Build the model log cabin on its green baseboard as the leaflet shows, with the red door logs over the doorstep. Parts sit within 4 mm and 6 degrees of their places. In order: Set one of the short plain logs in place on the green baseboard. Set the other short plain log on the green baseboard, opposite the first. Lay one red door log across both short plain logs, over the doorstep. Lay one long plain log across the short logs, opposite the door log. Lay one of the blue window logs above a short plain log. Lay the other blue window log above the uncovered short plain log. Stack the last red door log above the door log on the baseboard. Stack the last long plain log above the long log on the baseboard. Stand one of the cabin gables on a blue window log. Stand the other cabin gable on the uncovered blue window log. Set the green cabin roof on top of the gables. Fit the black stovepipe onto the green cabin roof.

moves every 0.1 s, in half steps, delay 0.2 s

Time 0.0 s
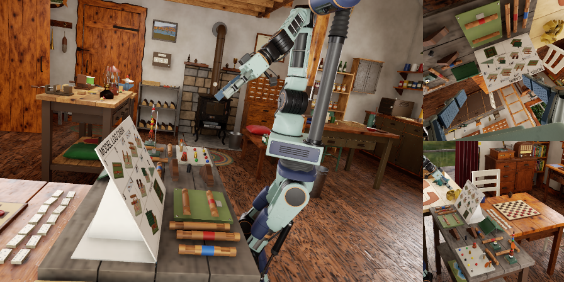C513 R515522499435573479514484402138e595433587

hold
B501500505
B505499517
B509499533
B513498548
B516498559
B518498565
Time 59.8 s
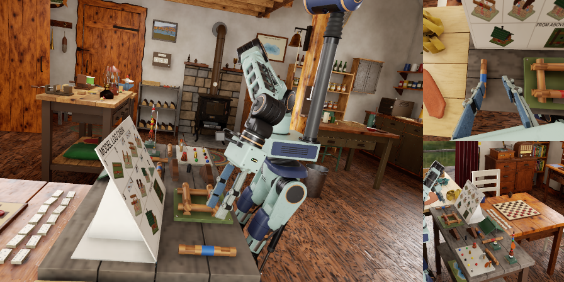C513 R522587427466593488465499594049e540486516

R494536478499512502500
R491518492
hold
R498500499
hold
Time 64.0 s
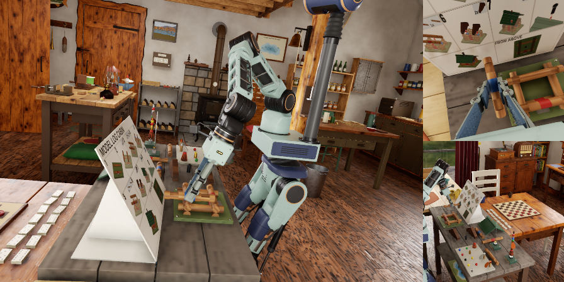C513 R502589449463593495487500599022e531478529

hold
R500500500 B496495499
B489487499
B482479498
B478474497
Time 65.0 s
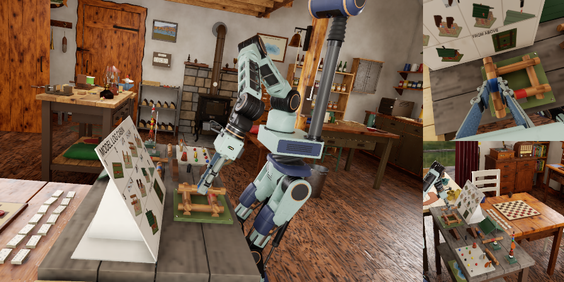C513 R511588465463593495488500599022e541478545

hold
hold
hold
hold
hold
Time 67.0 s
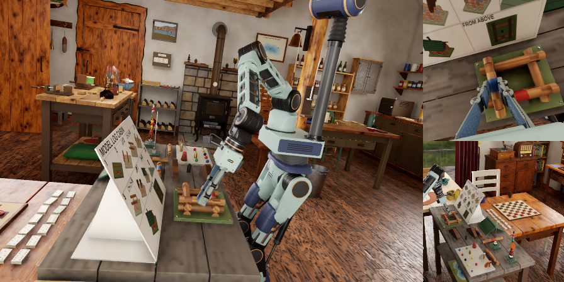C513 R512599468463593494487501599022e541483544

R500502500500500500516
hold
hold
hold
hold
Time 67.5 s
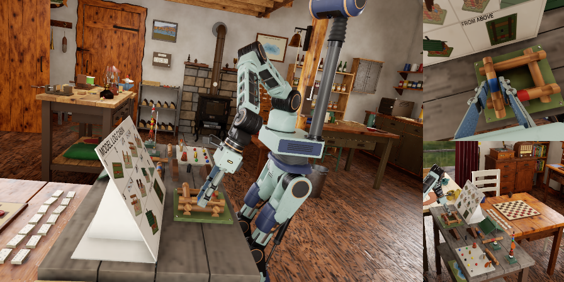C513 R512600468463593494487501599038e541483544

hold
R500478500
R497456505500498500500
R489446524500492500500
R476450546501482498497e481452561
R465460565501470498497e471450583
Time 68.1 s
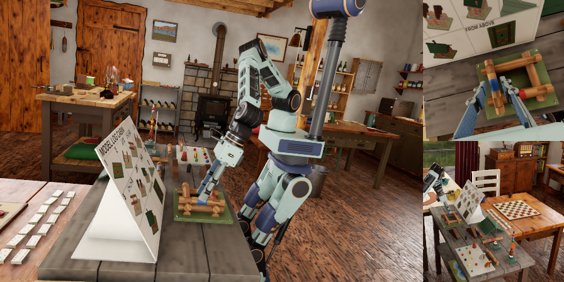C513 R512593469463593493486501599038e542480546

R456470581501460498497
R455480587501456498500
R457486586501456498500
R457492586502456497500
R455494590502456497500e468494608
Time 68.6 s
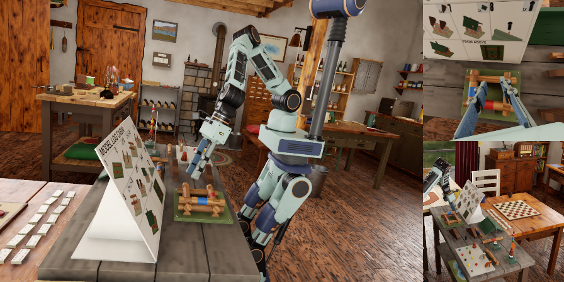C513 R501584489467593482454501589035e536466569

R454494589501456498500e468506613
R455496590503456499500e468518616
R456498588503454499500
R455500587501454498500
R452502588501454498500
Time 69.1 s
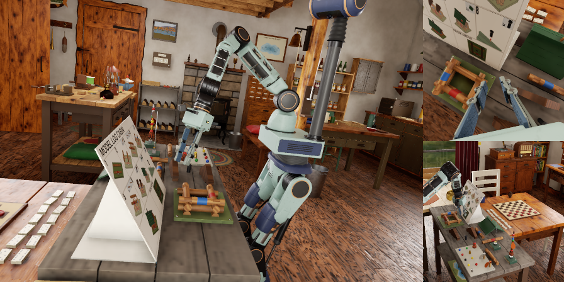C513 R489582513478593472421501562035e528465599

R452504588503456499500
R453506586503454499500e485568595
R453508586503454499500e486574584
R451514585502454501500
R450522580502454501500
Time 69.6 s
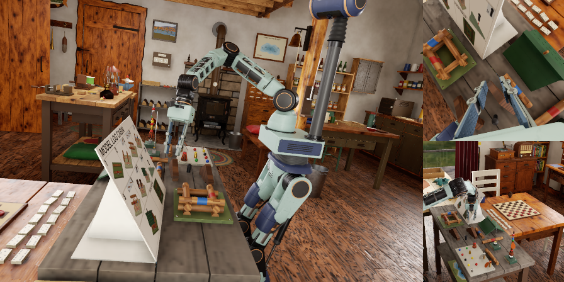C513 R475583538493594467403501523035e522480629

R455534566502462501500
R461546552502470501500
R476548526502482501500
R491540504502492501500
R498524496
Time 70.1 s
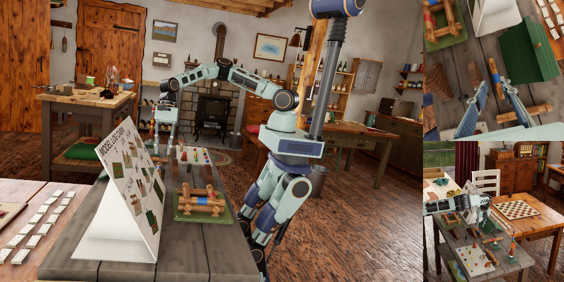C513 R463592556504594467401501489035e519498641

hold
hold
hold
hold
R500520493499500502500e496516500
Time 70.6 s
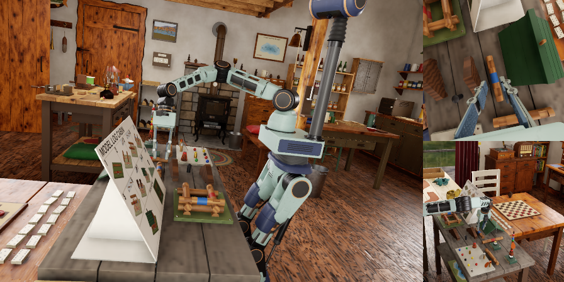C513 R463596556505595468401500487035e517502640

R499540486e490530494
R498548483
R500544484
R502532489
R501520494
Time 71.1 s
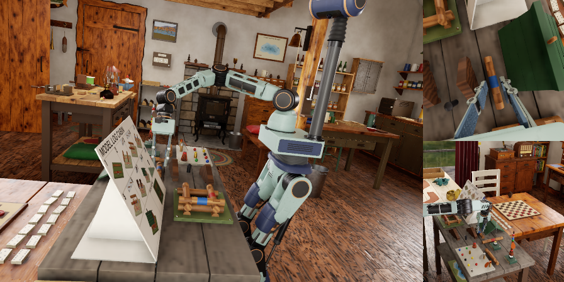C513 R462603553504595468401500487035e515506638

R500510496
hold
hold
R499500502500500500465
hold
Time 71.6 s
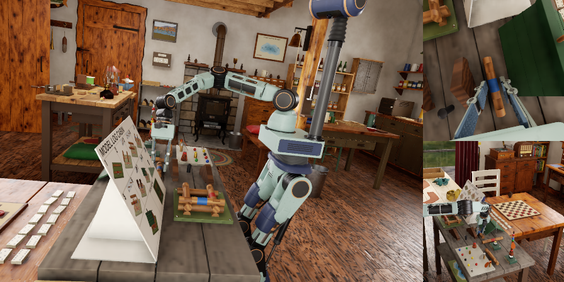C513 R463608551504595468401500487035e514509636

hold
hold
hold
hold
hold
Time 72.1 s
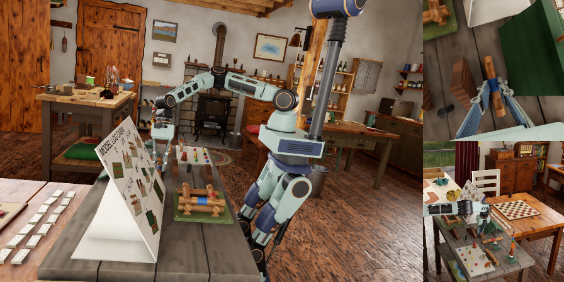C513 R463608552504595468401500487022e514509636

hold
R500474500
R501446498
R505420496500508500500e513450505
R509408489500518500500e518440505
R520412470501532498500e520428493
R531428451501548498500
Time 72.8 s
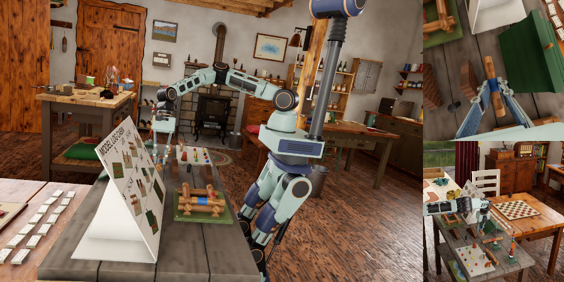C513 R463598551503594467401499489022e516502637

R541450436500554500500
R550468429500556500500
R555486428500556500500
R560496428498556499500e525426408
R563504430498558499500e529434397
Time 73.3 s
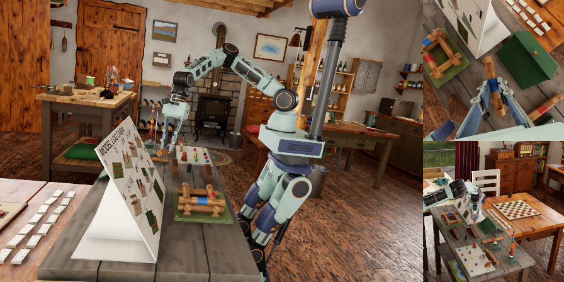C513 R472580537489595469405499532022e523479628

R563508435500556500500e534444388
R564508433500556500500
R562508432500556500500
R563510430498558499500
R562512432498556499500
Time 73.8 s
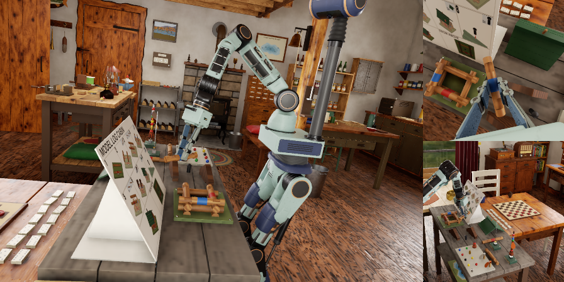C513 R490581518475594478434500575022e532461599

R558522434500554500500e518518404
R552536442500548500500e510532411
R535542460500532500500e504532433
R515538481497514501500e497524461
R506524494497506501500e495514485
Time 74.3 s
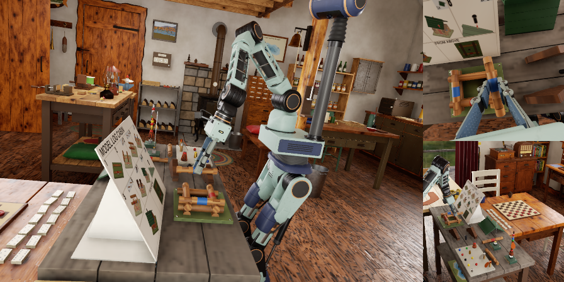C513 R506587500468594493479500598022e538463571

Re498504496
hold
hold
hold
R500512500
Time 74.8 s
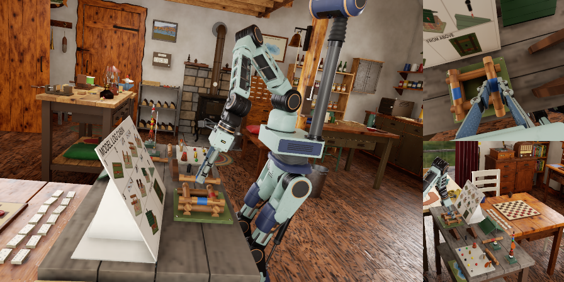C513 R509593497467594495487500599022e538466565

R500522500501500498500
R500526500
R500522500
R502516501
R500510500
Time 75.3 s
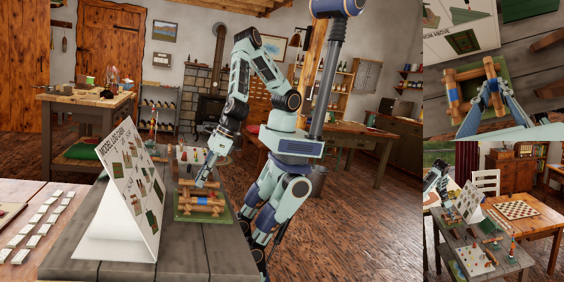C513 R508597497468595496487500599022e537468564

R500506500
hold
hold
R500500500500500500516
hold
hold
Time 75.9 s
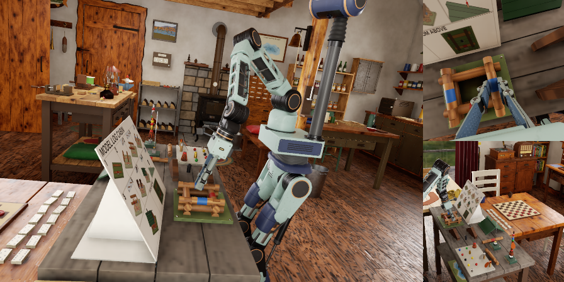C513 R508599497468595495487500599022e536470563

hold
hold
hold
R501478503
R498456508
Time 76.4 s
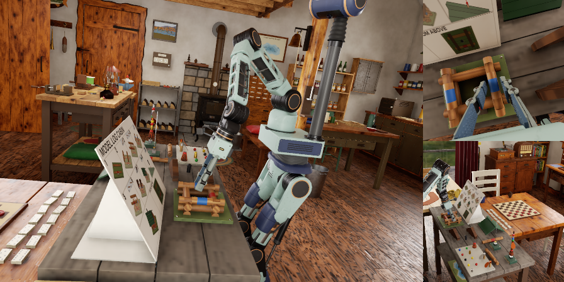C513 R508599497468595495487500599038e536470563

R483446525
R468450548500500500497
R456462569e499468566
R448474583
R445486588
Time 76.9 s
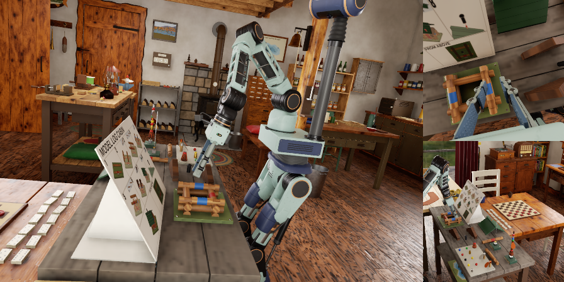C513 R503588505467594495486500599035e539462571

R445490588
R445492588
R442494589e495492562
R443496587e490498561
R444500590
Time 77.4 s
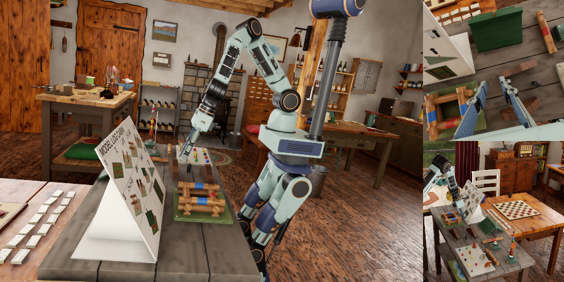C513 R488584529467594495486500599035e538456588

R445504588
R445508588500502500500
R442512589
R443516587
R444520586e482526556
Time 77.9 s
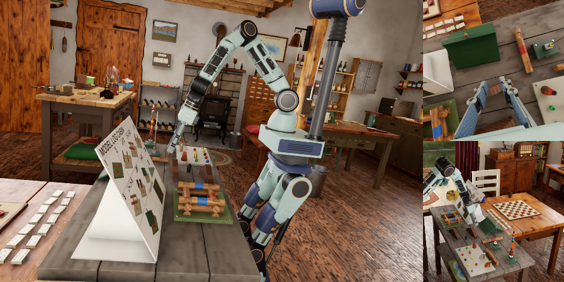C513 R474584551468595495487500599035e536456604

R444522586e479530557
R444526581e478534550
R448532571e478536543
R459534551
R474528529
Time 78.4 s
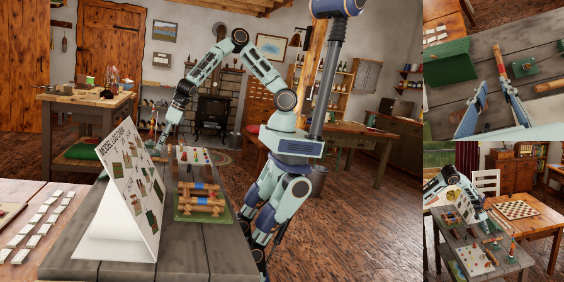C513 R458590575468595495487500599035e531464619

R487516511
R496504502
hold
hold
hold
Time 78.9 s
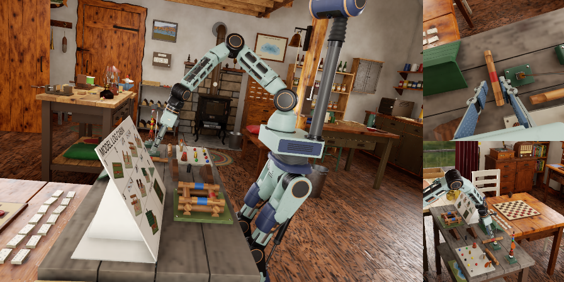C513 R451596583468594495487500599035e527470624

R492512498
R485526498
R482536499
R484538500
R488534498
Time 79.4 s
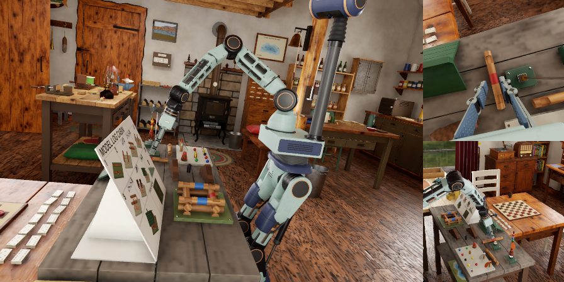C513 R449600583468594496487500599035e525472623

R489530498
R491520499
R496512500
R498504499
R500502500
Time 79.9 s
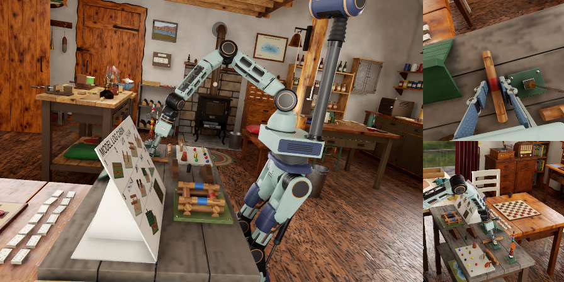C513 R446608582468595496487500599035e520479621

hold
R500500500500500500465
hold
hold
hold
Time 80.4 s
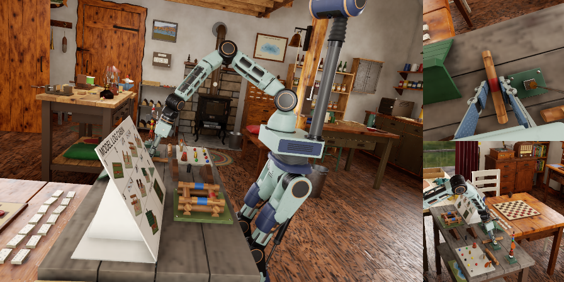C513 R446608582467594496487500599033e520479620

hold
hold
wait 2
R500476500
R505452496e518474513
R521434480e528458504
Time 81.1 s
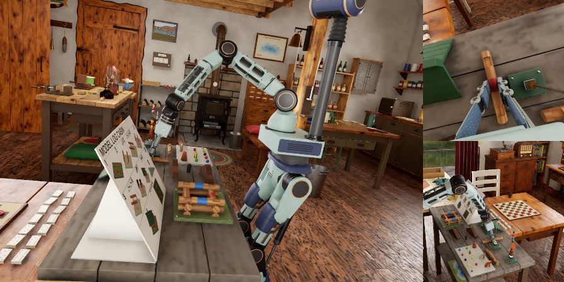C513 R446608582467594496487500599022e520479620

R537432464e535448488
R551438446e536446474
R560452435501496498500e533452471
R566464429501482498500e529462477
R567474428501466498500
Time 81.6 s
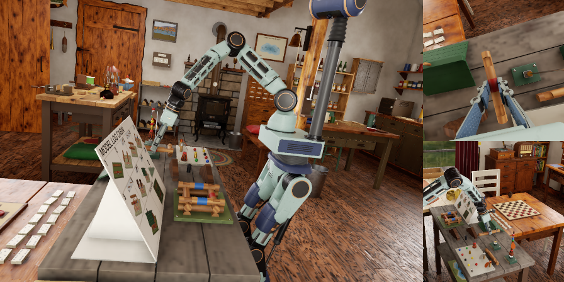C513 R453592575467594496487500599022e528467619

R565480427500458500500
R565484422498454499500
R563488418499454497500
R561494417499454497500e490508501
R558500415498454499500e483516497
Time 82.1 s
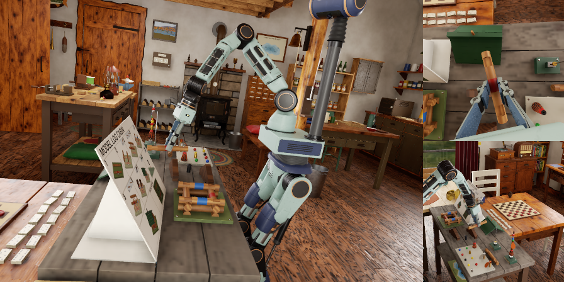C513 R472584554470594486458499591022e535459614

R555502412498452499500
R553502411498452499500
R553502411498454499500
R557502413498454499500
R556500414500454500500e469536478
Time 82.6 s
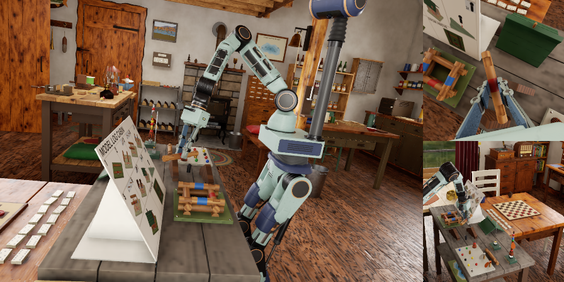C513 R487584533478594476425500567022e531462612

R556500414500454500500
R559500414498454499500
R559502414498454499500
R558504415498454499500
R556508419498458499500e473550450
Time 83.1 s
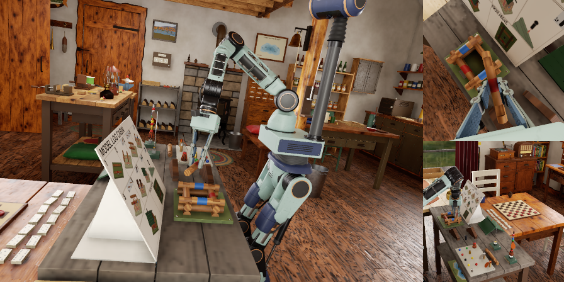C513 R504584507492595468403500524022e523472603

R552512426498464499500e479548449
R538520446498478499500e489534455
R522522466497492501500e496520467
R509514484
R504504498500500500500
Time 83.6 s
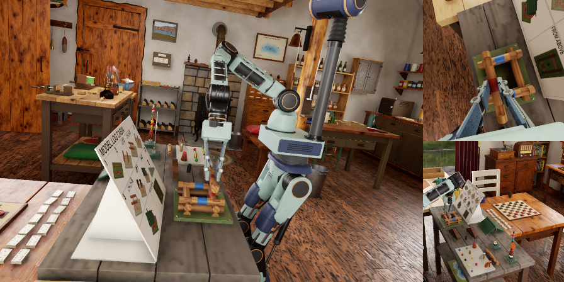C513 R518587486505595468401501489022e517484589

hold
hold
hold
R501512503
R504524505
R505528503
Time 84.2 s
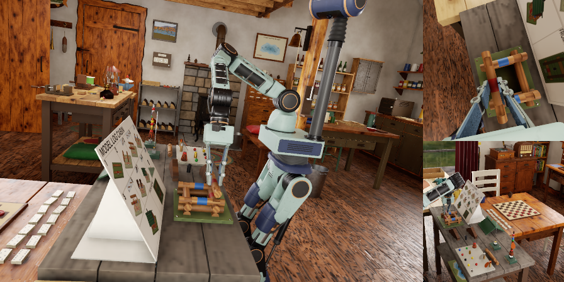C513 R520589484505594467401501488022e517485587

R502524501
R500518500
R500510500
R500504500
R500502500
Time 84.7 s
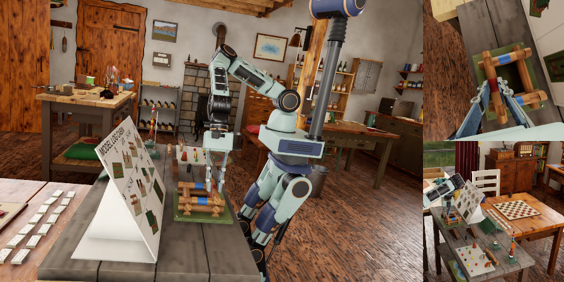C513 R520596485505594467401501488022e516487586

hold
hold
R500500500500500500516
hold
hold
hold
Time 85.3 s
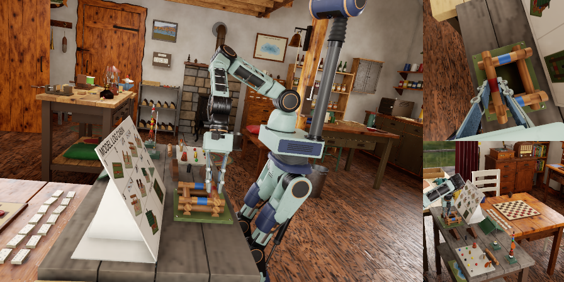C513 R520596485505594467401501488022e516487586

hold
hold
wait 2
R499476502
R500448504500502500500
R494426519502512501500e516456532
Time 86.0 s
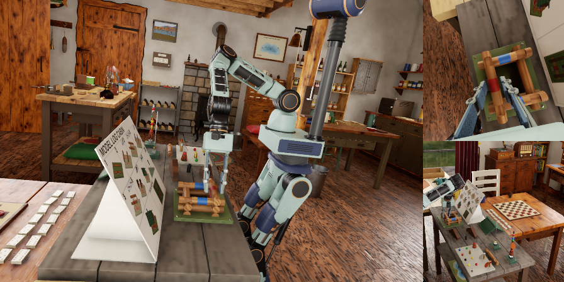C513 R520596485505594467401501488038e516487586

R484418537502524501497
R475426555500538500500
R473442567500548500500
R469456574501552498500
R466466580501552498500
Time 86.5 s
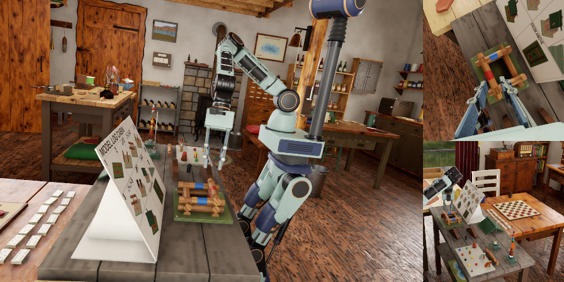C513 R516576495497594467401500511035e523473595

R464474583502554501500e557442537
R465478586502554501500e557446530
R465482586502554501500e558450524
R465486586500552500500e557456517
R466490587501552498500e556464511
